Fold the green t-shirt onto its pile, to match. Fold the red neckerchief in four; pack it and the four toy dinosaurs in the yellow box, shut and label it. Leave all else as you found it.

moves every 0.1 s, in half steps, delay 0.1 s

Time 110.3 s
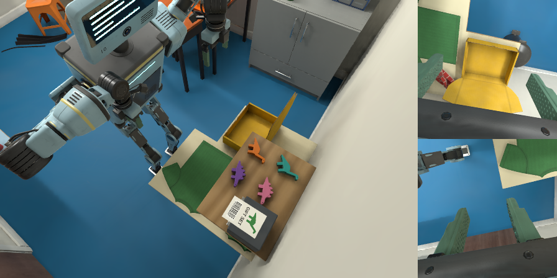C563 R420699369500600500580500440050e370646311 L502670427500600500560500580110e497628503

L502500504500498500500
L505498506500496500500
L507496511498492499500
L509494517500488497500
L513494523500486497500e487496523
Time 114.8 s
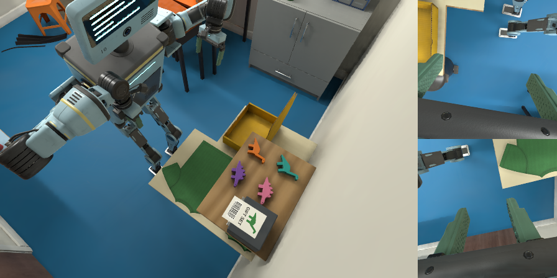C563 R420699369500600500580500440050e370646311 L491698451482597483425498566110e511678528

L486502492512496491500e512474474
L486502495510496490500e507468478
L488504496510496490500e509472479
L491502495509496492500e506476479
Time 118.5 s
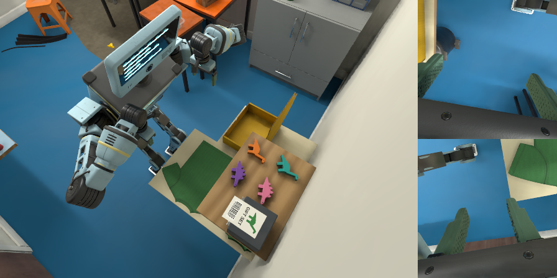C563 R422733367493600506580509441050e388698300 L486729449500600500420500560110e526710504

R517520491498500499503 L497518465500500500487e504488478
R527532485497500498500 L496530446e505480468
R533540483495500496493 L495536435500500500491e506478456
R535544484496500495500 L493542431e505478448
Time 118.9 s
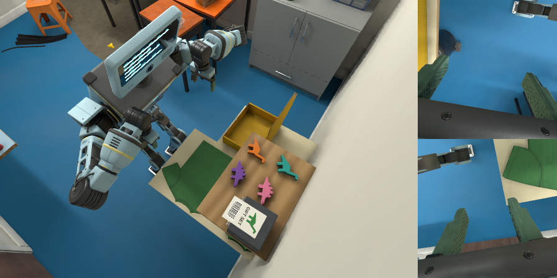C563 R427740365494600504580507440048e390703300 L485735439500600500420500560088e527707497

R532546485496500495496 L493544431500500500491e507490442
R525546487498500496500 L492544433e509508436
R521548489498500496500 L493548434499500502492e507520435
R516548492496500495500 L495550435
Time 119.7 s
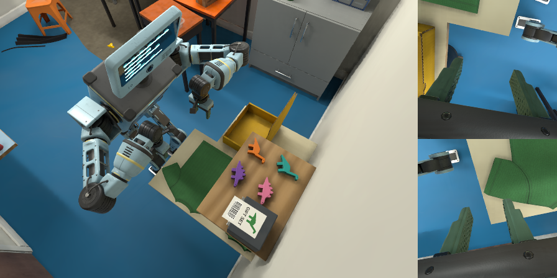C563 R435761361500600500580500440041e392715299 L483756410500600501420500560056e529714470

R498550499500500500497e496524499 L494556442499500502492
R499552502500500500507e495528496 L495558445
R499554502 L496562446498500499492
R496554505 L495564448e488528457
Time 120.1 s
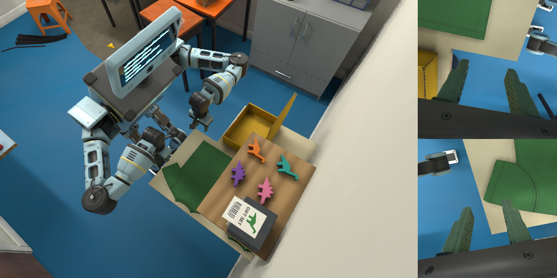C563 R435772361499600500580500440038e391721299 L482769398500600501420500560039e527721460

R495552504 L495562451500500500496
R495544504 L495552461
R498532503501500498503 L496538472
R499516502 L498518486
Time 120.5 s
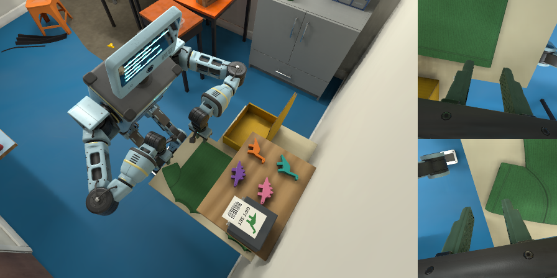C563 R434782362500600500580500440041e390727299 L481781390500600501420499560035e525727453

R499504502500500500495 L500506497
hold
hold
hold
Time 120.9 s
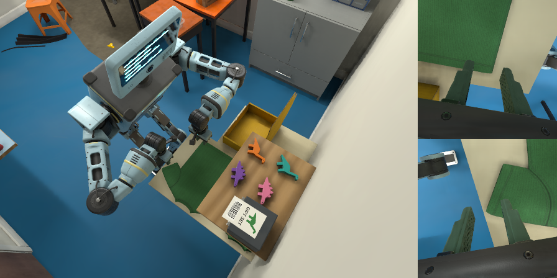C563 R434783362500600500580500440036e390728299 L481781389500600501420500560035e524727452

hold
R499510489 L505510504499500502504
R500520477500500500503 L512522507
R500528467 L520534510
R500534464 L521540512
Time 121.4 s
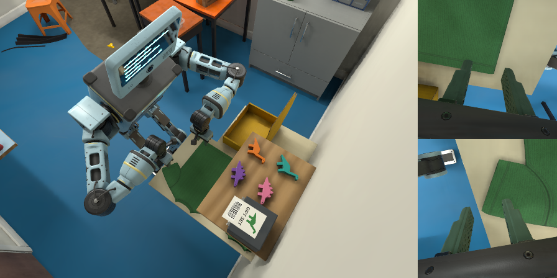C563 R434786358500600500580500441039e385729298 L483786391500600500420499560039e525730456

R498534473 L515538509
R500528487 L508530503
R501522496 L502524501
R500520500500500500504 L500522500
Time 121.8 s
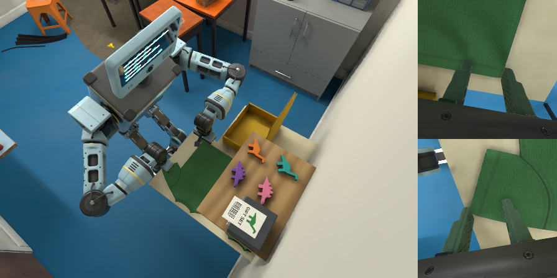C563 R433793354499600500580501441039e382732298 L485793392499600500420499560039e525733458

R500516500 L500518500
R500514500 L500514500
R500510500500500500497 L500508500
R500506500 L500504500
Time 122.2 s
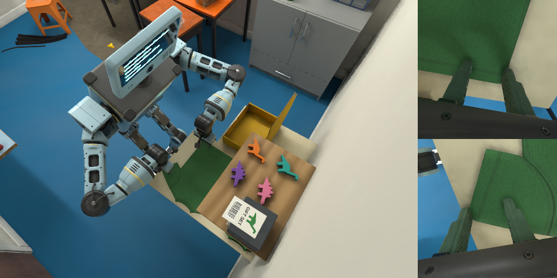C563 R433796354499600500580501441040e381734298 L485796392500600500420499560039e525735458

hold
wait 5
R500504500 L500504500
R500506500 L500506500
hold
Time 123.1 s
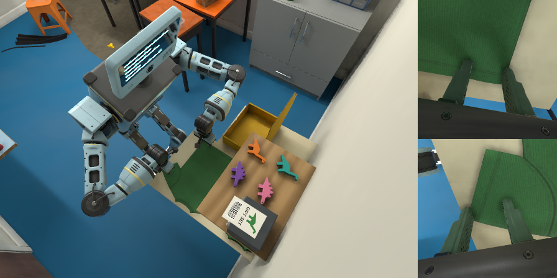C563 R433796354499600500580500441040e381734298 L485796392500600500420500560039e525735458

R500506500500500500496 L500504500500500500496
R501506498 L501504498
R501506498500500500495 L502504497500500500496
R504506498 L504504498
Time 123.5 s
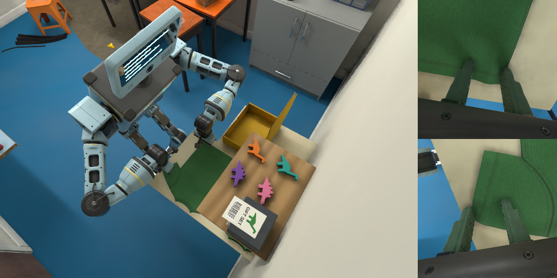C563 R433796354500600500581500441032e381734298 L486796392500600500420500560032e525735458

R505506496500500500496 L504504498502500501496
R505506496 L505504496
R504506495500500500496 L505504496500500500496
R505506494 L505504496
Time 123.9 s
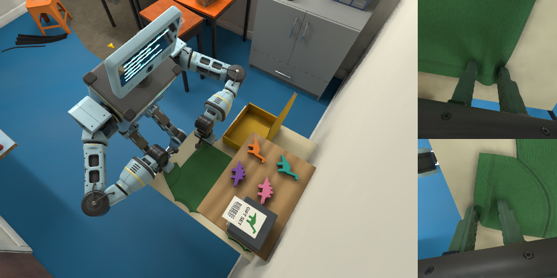C563 R434796354500600500581500441024e381734298 L487796391500600500420500560023e525735458

L504504498
R502506497 L502504497
hold
hold
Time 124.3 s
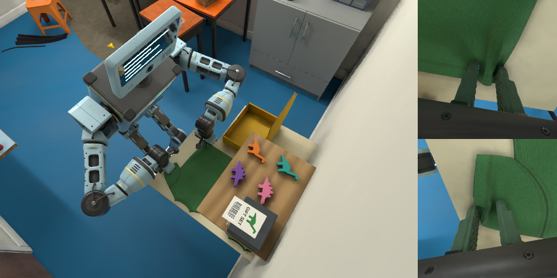C563 R435796353500600500581500441024e381734298 L487796391500600500420500560023e525735458

hold
R504506498499500502495 L504504498502500501496
R505506496499500502490e506496499 L505504496502500501490
R506506495e504492498 L505504496500500500500
R505506494498502499496e500498500 L504504498500500500497
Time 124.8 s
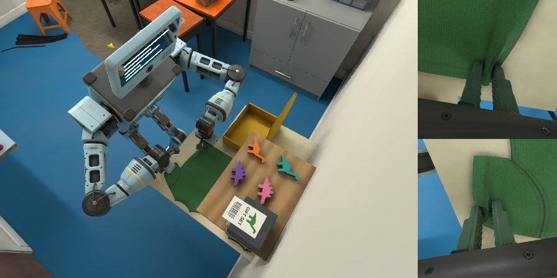C563 R435796353499600500581501441014e382733298 L488796390500600500420500560013e525735457

R504506495 L504504498
R504506495500500500497 L505504496500500500497
R505506494 L505504496
R505506494 L505504496
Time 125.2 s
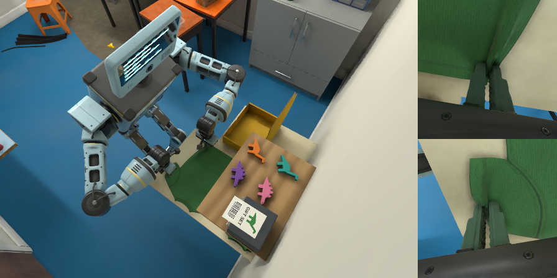C563 R436796352500600500581500441007e382733298 L488796390500600500420500560007e525735457

hold
hold
hold
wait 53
R501496498502500501500 L503500500503500502500
